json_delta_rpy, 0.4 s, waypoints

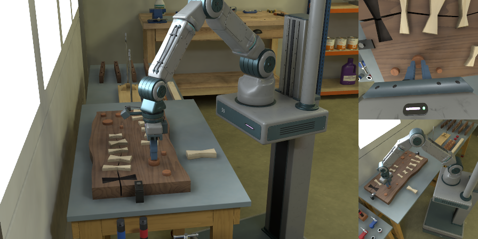R 580 191 74, 0 -1 -100, -28 -96 1, 15. Base. Camera 1081 1448 723, -40 -84 -36, -90 43 0

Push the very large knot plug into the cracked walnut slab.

{"arm": {"position": {"x": -0.5, "y": 0.3, "z": -12.1}, "rotation": {"roll": 0.5, "pitch": 0.2, "yaw": 0.0}}, "base": {"forward": -0.1, "left": 0.0, "turn_left": 0.0}}
